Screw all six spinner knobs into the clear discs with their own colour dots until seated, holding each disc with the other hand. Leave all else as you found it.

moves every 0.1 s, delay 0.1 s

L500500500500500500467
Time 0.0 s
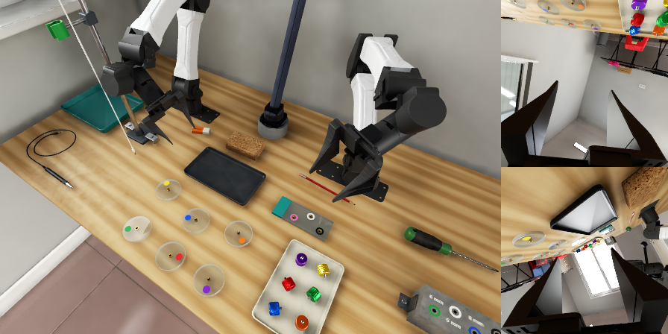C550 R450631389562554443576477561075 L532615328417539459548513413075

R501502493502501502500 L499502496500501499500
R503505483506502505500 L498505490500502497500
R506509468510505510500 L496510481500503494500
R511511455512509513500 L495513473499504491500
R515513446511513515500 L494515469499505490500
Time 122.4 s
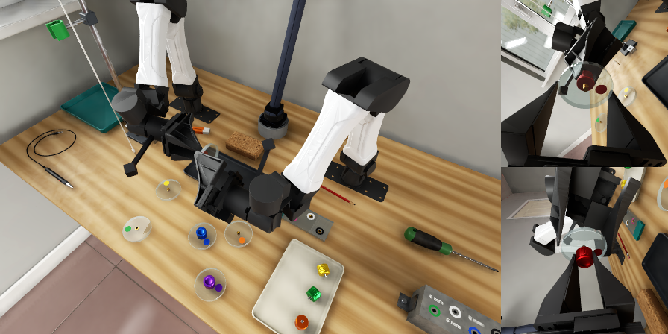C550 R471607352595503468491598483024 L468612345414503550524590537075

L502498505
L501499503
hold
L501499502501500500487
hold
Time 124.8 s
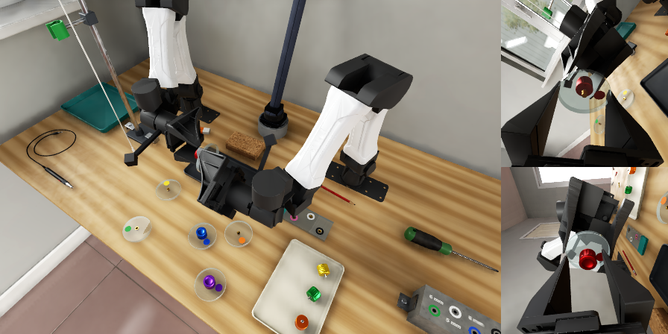C550 R471606351586498448493599485046 L468611346413503550524590536069

R503497497551499468500 L499490500443501536500
R502495499554498466500 L498494500439501539500
R503499501556498465500 L500499500438501538500
R503502501557498464495 L500502500439501538500
R504501502558498464500 L499502501438501538500
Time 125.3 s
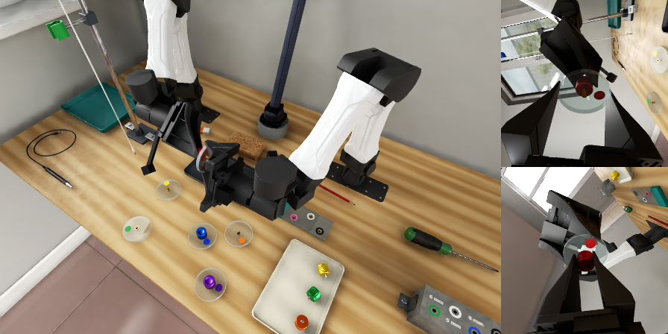C550 R471608350585499447537573557024 L469610346414500550474586456069

R504501503558497464500 L499503501439501538500
R504499503557497464500 L499502501439501538500
R503498503557497464500 L498502501439501538500
R502497503557498464500 L499501501438500538500
R502496503556498464500 L499501501438501538500
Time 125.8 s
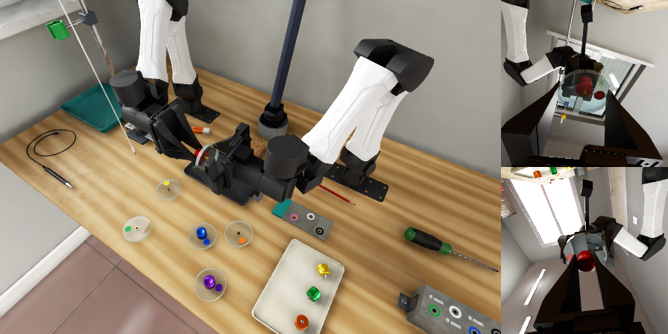C550 R472609351585499448551479583024 L469611345415498553447494415069

R502496502556498464500 L499500501438501538500
R502497501557499464500 L499501500439501537500
R502498501558499464500 L499502500439501537500
R501499501559499464500 L499502500439501538500
R501499500559499464500 L499501500439502539500
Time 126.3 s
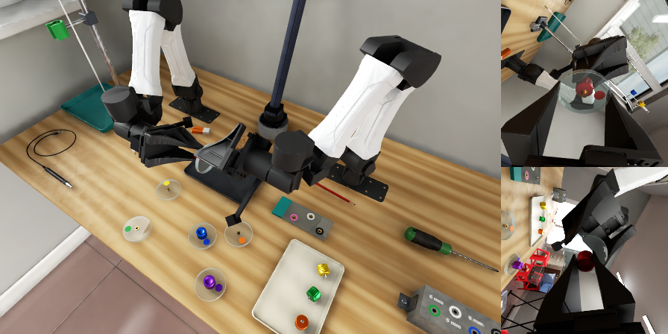C550 R472608353585498448516406529024 L469612345416501555476409466069

R501499499552500468516 L499500500445501534500
R499498498518501489500 L498496500479500514500
R499496497479501512500 L498493500517499490500
R501498497452501529500 L499494500545499473500
R501499497441501536500 L500493500556499466500
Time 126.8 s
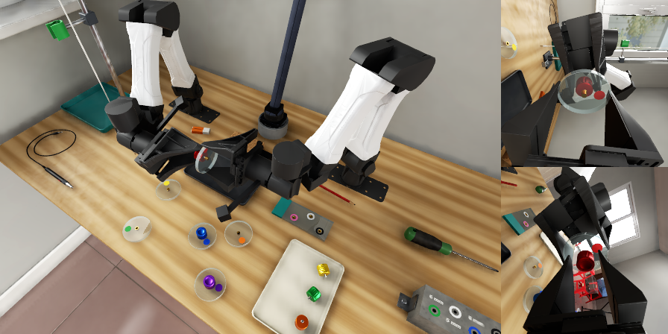C550 R473607353585498448497400499040 L468612345416503555496400498069

R500501497438502538500 L500494500560498464500
R501502498438502539500 L500497501561499463500
R501502498437502539500 L501497500561499462500
R500501499438501539500 L500496500561499462500
R499500499438501539500 L500496500562498462500
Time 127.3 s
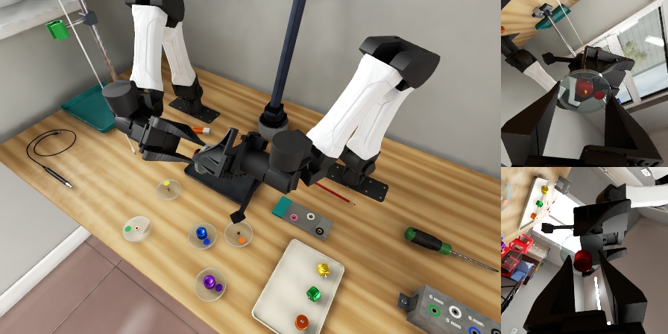C550 R473608351585498448545452575040 L469612345416500554452456424069

R499499498438501539500 L499496500562498462500
R499497498437502539500 L500495500562499462500
R498497499437502538500 L499493499561499463500
R499497499437501538500 L499493498561498463500
R500498499438501539500 L498494498560498463500
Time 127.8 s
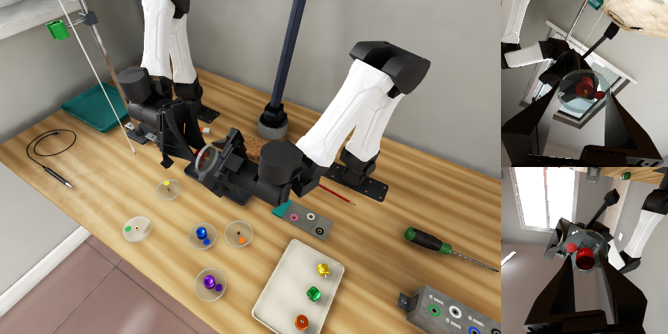C550 R472608350585498448544557569040 L469612346414500551460562432069

R500497500437501539500 L499496500561499463500
R500497502437501539500 L499498501561499463500
R500498502438501538500 L499498500561498462500
R501499503445501534480 L500498499555498466500
R502496501479501513500 L500495497520499489500
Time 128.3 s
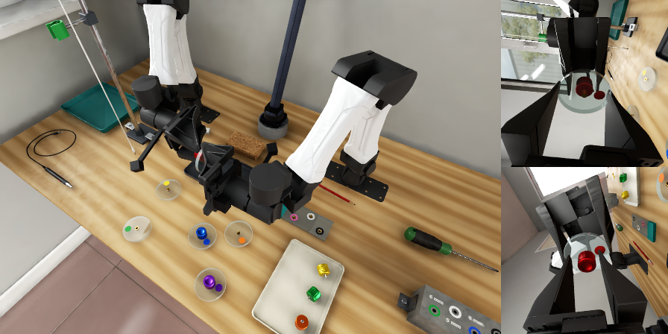C550 R472607350585498448500600496040 L468611346414503551507600506069

R502494500517500488500 L500493496480500514500
R500496499546499471500 L500494499452501532500
R500497499557498464500 L500495500440501539500
R501498500560498462495 L501498500437501540500
R501500501561497461500 L502501498437500540500
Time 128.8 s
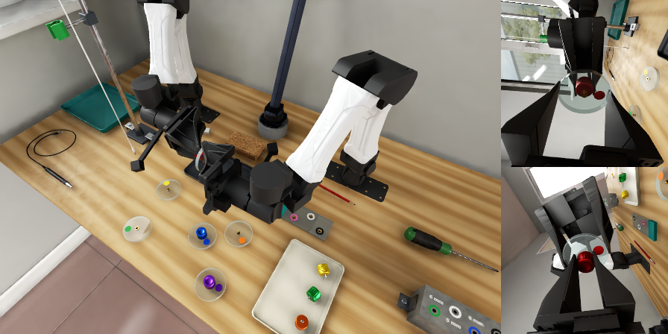C550 R471607350585498447518595526024 L469610347414501551487596477069

R501501502561498461500 L501503498438501539500
R501502503562498461500 L501504499438501538500
R501500503562497461500 L501503498437500539500
R502499504562497461500 L501503498438500539500
R501499504562497461500 L500503498438501538500
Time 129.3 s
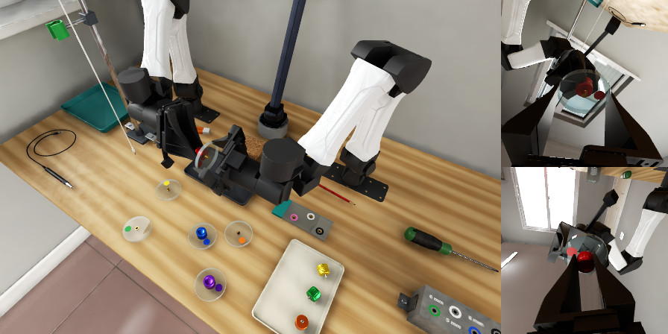C550 R472608351585498447552515584024 L469611346415499552448518416069

R501497504562498462500 L500502499438501538500
R500497504562498462500 L500501499438501538500
R501497504562498461500 L500502499438501539500
R501499503562498461500 L500504499439501538500
R501500502562498461500 L500504498439501538500
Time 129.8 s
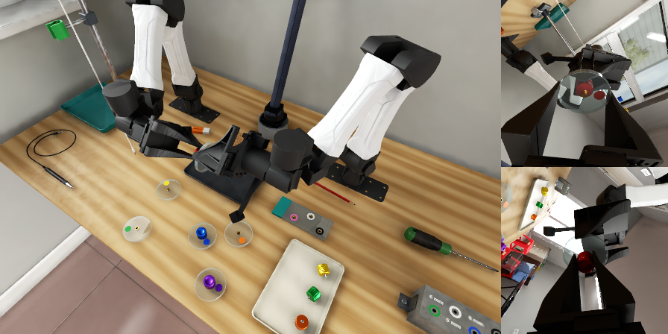C550 R473608352585498448529418550024 L468612346417500555467420450069

R500498501563499461500 L500502498438501539500
R500498500557499465516 L500500498444501535500
R498497500522500486500 L500497500479500514500
R497496499482501511500 L499493500518499490500
R499498499453501529500 L500495499546498472500
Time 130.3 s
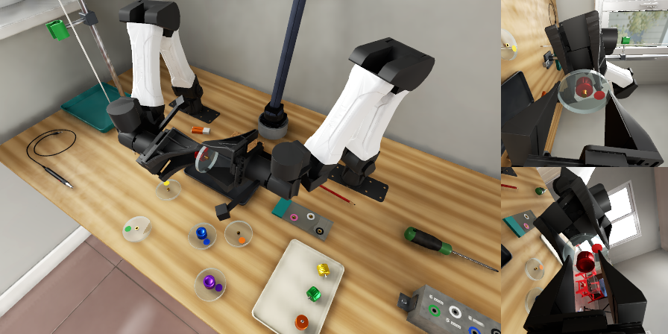C550 R473607353585498448489402486040 L468612345417502556505401512069

R500499498441501537500 L500495499557498465500
R499501498437501539500 L500495500560498463500
R499502498437502539500 L499496500561498462500
R499501498437502539500 L500496499561498462500
R500501498438501539500 L500495499561498463500
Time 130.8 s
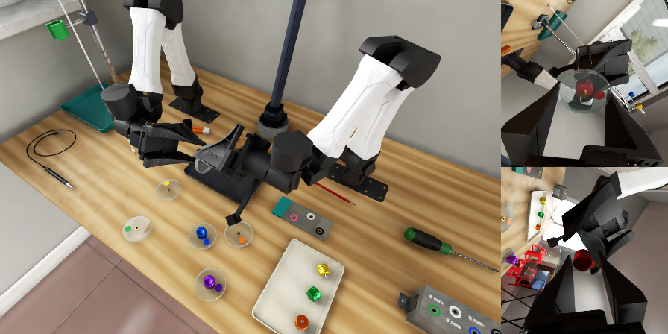C550 R473608352585498447538434564040 L469613345416501554457438434069

R499500497437501539500 L499495500561498463500
R499499497438501539500 L499496500561499463500
R499498498437501539500 L499495500562499463500
R500497499437501538500 L499494499561499463500
R500497499437502538500 L499494500561499463500
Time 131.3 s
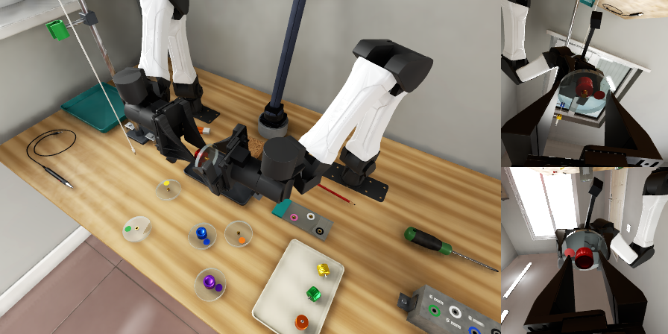C550 R472608351585498448551528582040 L469612346414500552451532419069

R500498500438502538500 L499493500560499463500
R500498500438502539500 L500496500560499463500
R500497501438501539500 L500498499561498463500
R501498502438501539500 L499499499561498462500
R501499503442501536500 L499499500558499464500
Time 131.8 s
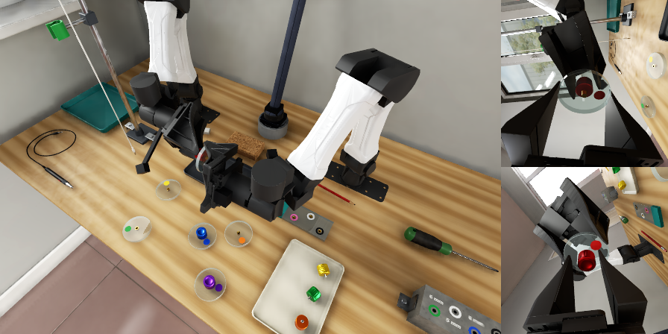C550 R472607350585498448506600505040 L468611346414502550501600497069

R501500503459500525500 L499499498541499475500
R502500502479500513500
R501501502493500505500
hold
L501499501500500500500
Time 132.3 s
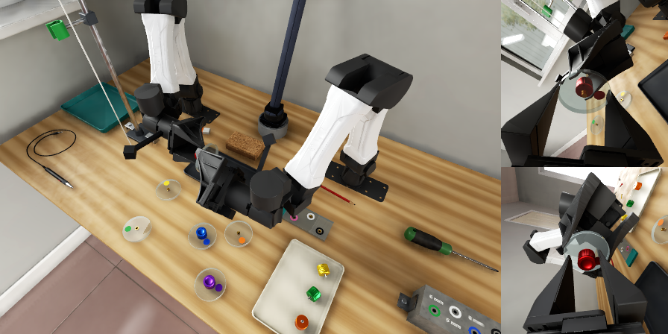C550 R472606351585498448478590461040 L468611346414504551527587541069

hold
L500499500
hold
R500502500503500498480 L500497500496500503500
R500500498520499487500 L500494499479500514500
